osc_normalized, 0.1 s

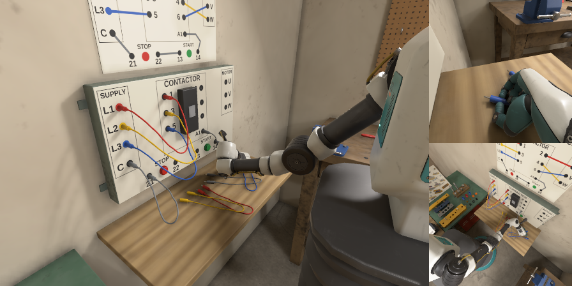R 524 -447 -3, 42 -39 -82, -68 -74 0, 0, tips 17 35 106, 19 56 108, 6 43 71, -10 40 63, -21 39 56. Base. Camera 132 446 549, 46 -79 -41, -87 -50 -2

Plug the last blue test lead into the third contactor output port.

[0.000, 0.000, 0.000, 0.000, 0.000, 0.000, 0.99, 0.000, 0.000, 0.000, 0.000, 0.000, 0.000, 0.000, 0.000, -0.011, 0.000, -0.001, -0.009, -0.004, -0.006, -0.005, 0.000, 0.000, 0.000]
